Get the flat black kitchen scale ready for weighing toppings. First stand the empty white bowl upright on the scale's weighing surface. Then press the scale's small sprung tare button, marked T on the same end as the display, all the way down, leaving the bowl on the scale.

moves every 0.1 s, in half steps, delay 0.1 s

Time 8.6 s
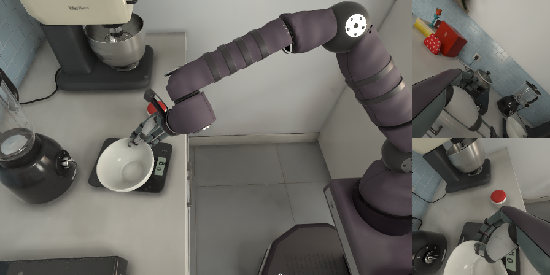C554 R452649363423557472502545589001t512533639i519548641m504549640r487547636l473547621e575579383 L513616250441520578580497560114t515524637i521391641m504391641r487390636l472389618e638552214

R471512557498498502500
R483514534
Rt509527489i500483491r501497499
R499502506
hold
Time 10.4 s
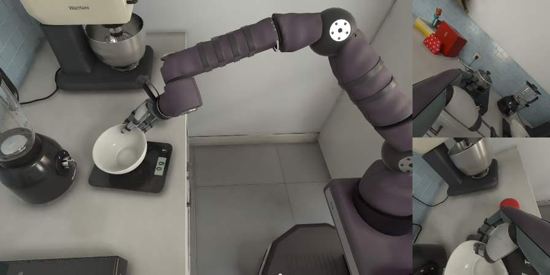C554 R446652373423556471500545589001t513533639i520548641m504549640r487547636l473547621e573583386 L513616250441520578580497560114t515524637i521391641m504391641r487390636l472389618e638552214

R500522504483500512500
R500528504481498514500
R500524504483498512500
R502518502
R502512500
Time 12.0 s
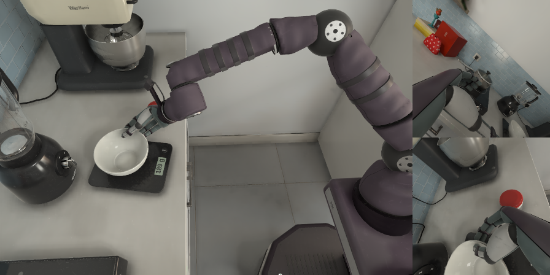C554 R445658373419547465495554584010t513528639i520553640m504555641r487552637l473552621e574585389 L514616250441520578580497560114t515524637i521391641m504391641r487390636l472389618e638552214

Ri500504500r501506499l500507500
R504496500t501495500i500505500m500506500r500508500l500508500
R512482503i500505500r500506500l500507500
R523466508502500500500
R531452511512500499500
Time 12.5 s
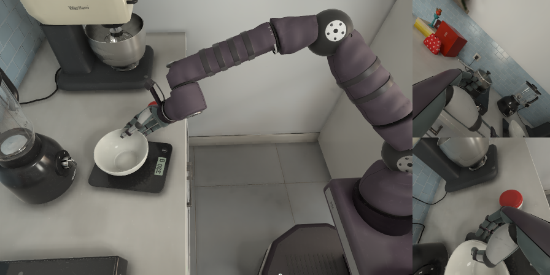C554 R446657374419547465495554584028t515520639i521564640m504564640r488564636l473567621e575584389 L513616250441520578580497560114t515524637i521391641m504391641r487390636l472389618e638552214

R535448511522498500500
R535452505532494499500
R532460503538494498500
R534468499542494498500
R534474495544494498500
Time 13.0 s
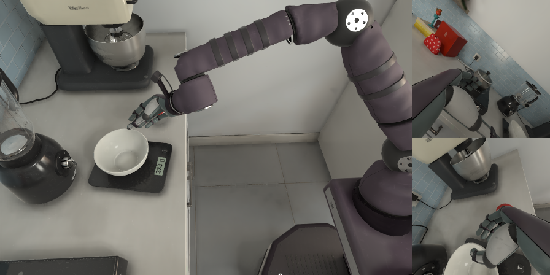C554 R453648376420553472493537592030t515520639i521565640m504565640r488565636l473568621e581575385 L514616250441520578580497560114t515524637i521391641m504391641r487390636l472389618e638552214

R537482488546494498500
R539492484546494498500
R538500480544494498500
R536506480544494500500
R534510479544494500500e490496483
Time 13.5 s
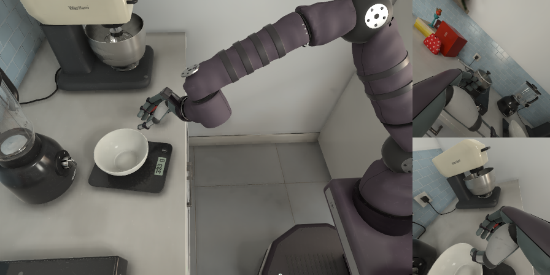C554 R461647374422562489488502599030t515520639i521565640m504565640r488565636l473568621e583569378 L513616250441520578580497560114t515524637i521391641m504391641r487390636l472389618e638552214

R532514477544494500500
R532516475544494498500
R532516475544494498500
R534516475544494498500
R534518475542494500500
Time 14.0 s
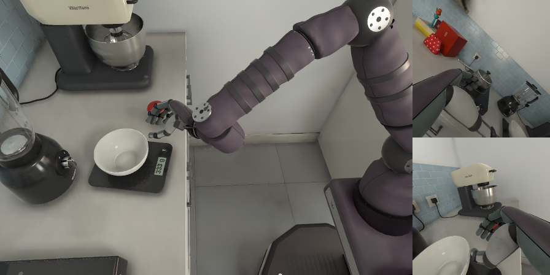C554 R468650370423563506483471594030t515520639i521565640m504565640r488565636l473568621e580570374 L513616250441520578580497560114t515524637i521391641m504391641r487390636l472389618e637552214

R536518476536494501500
R534518477526496500500
R525512484516498500500
hold
hold
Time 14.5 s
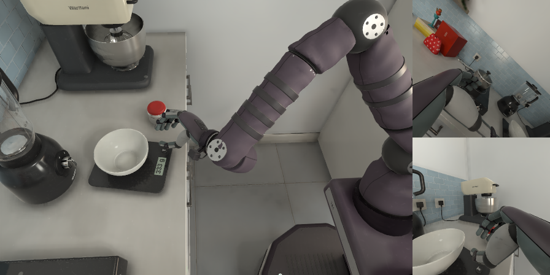C554 R474653366423562515480454587030t515520639i521565640m504565640r488565636l473568621e576571371 L514616250441520578580497560114t515524637i521391641m504391641r487390636l472389618e637552214

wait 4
R502498502
hold
hold
Rt505502501i501505501m500501501
Rt532517498i502526503m500513504r499506502l500501500
Rt555542485i504558495m499553507r498530506l498512501
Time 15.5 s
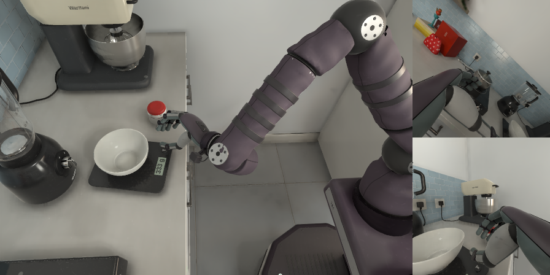C554 R474654367423561515480454586034t538530640i522584643m504575644r487570638l473569621e576571371 L514616250441520578580497560114t515524637i521391641m504391641r487390636l472389618e637552214

Rt553564465i505579474m500581492r496557500l494538496
Rt521572451i504560470m500575478r496573482l489555484
Rt490557457m501542478r497555477l489549477
Rt481532477i500510490m500516488r499528483l493526482
Rt491510492i498499501m500503497l498507493
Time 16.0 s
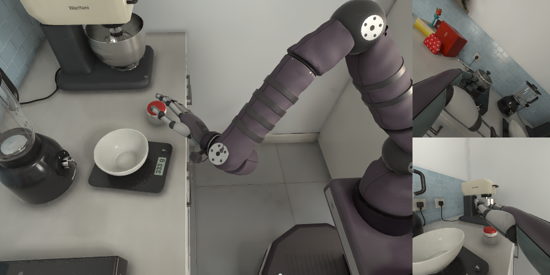C554 R474654367423561515481454586029t567615583i527657613m504662625r482653620l460633601e576571371 L514616250441520578580497560114t515524637i521391641m504391641r487390636l472389618e637552214

Rt499491508i492475520m499472516r500493505l499500499
Rt495474515i489429535m499413516r503443521l501478514
Rt482458514i491408525m502383472r507392494l509426514
Rt467449501i497422506m503415443r508397447l517404476
Rt469458493i500458495m503467445r505446433l515433448
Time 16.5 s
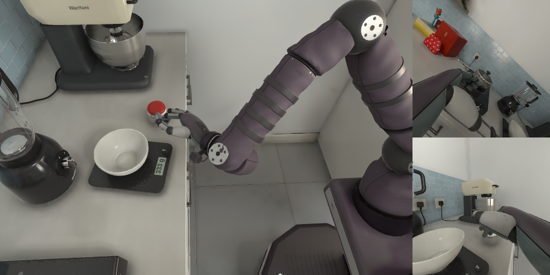C554 R474654366423561515480454586000t545574598i514561646m505541605r489542611l470554610e576571371 L513616250441520578580497560114t515524637i521391641m504391641r487390636l472389618e637552214

Rt479474493l508477454
Ri500495498r500501489
Rt495495498i501496498r500500497l501500495
R502512500
R502536500
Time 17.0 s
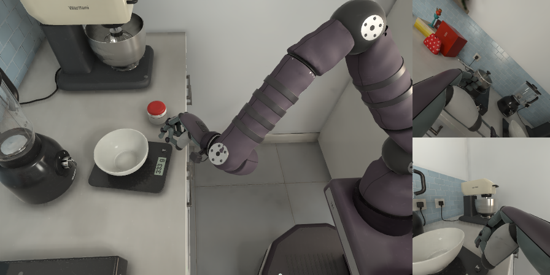C554 R474655366423561515480454586000t522547590i516543640m506535580r491532570l478531563e576571371 L514616250441520578580497560114t515524637i521391641m504391641r487390636l472389618e637552214

R502558500
R502570500
R502564500
R502546500
R504532500
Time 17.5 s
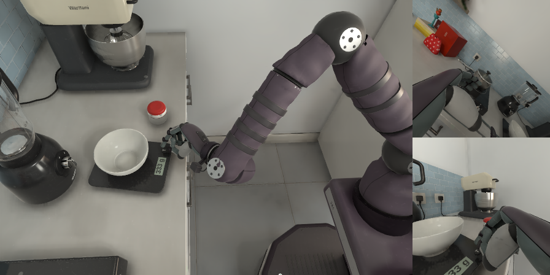C554 R474667366423561515480454586000t522547590i516543640m506535580r491532570l478531563e569578371 L513616250441520578580497560114t515524637i521391641m504391641r487390636l472389618e637552214

R502522500
R502516500
hold
Ri499500501
hold
hold
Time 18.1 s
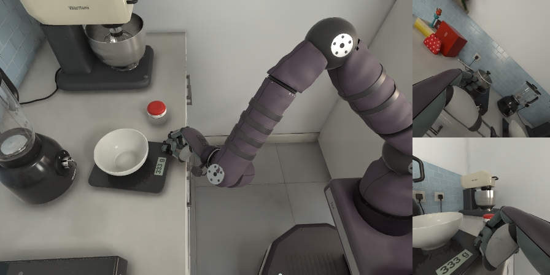C554 R474669366422561516481453586000t522547590i515543641m506535580r491532570l478531563e567579370 L514616250441520578580497560114t515524637i521391641m504391641r487390636l472389618e637552214

R502508502
R502504502
R502484502
R508458501500498498500
R524426498502494498500
R547406491506488499500
R575406487512480499500
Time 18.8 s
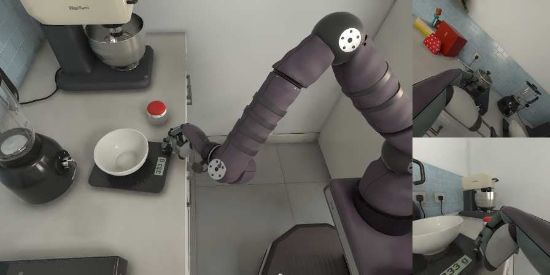C554 R477659366422561514478453585000t522547590i515543641m506535580r491532570l478531563e575572371 L513616250441520578580497560114t515524637i521391641m504391641r487390636l472389618e637552214

R595418483516474498500
R603432482516470498500
R599442482516472496500
R583456486512480497500
R561466490508486499500
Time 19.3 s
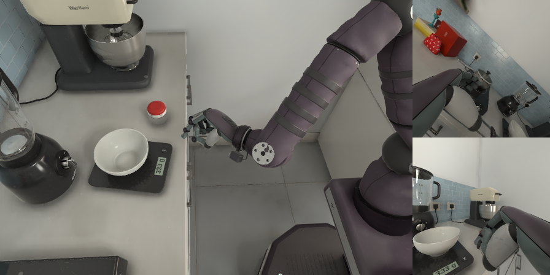C554 R497645362421562506462444574000t522547590i515543641m506535580r491532570l478531563e599557371 L514616250441520578580497560114t515524637i521391641m504391641r487390636l472389618e637552214

R538480494
hold
R506496499500500500500
hold
hold
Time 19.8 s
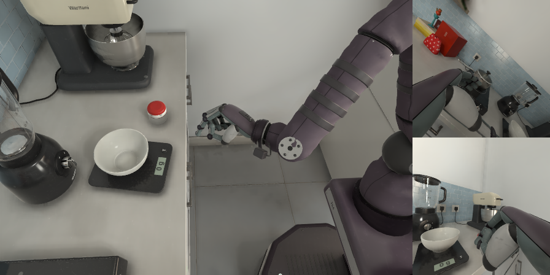C554 R501643361421561504460443572000t522547590i515543641m506535580r491532570l478531563e604555371 L513616250441520578580497560114t515524637i521391641m504391641r487390636l472389618e637552214

hold
hold
hold
hold
hold
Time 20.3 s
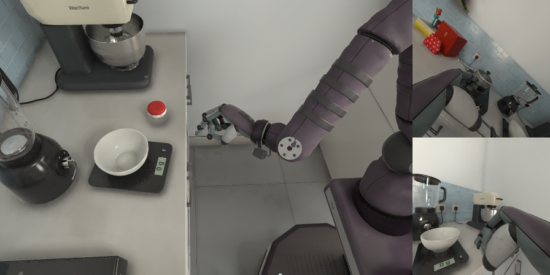C554 R501643361421562504460443572000t522547590i515543641m506535580r491532570l478531563e604555371 L513616250441520578580497560114t515524637i521391641m504391641r487390636l472389618e637552214

hold
hold
hold
hold
hold
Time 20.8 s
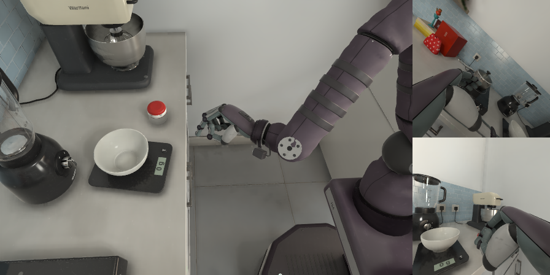C554 R501643361421562505460443572000t522547590i515543641m506535580r491532570l478531563e604555371 L513616250441520578580497560114t515524637i521391641m504391641r487390636l472389618e637552214

done
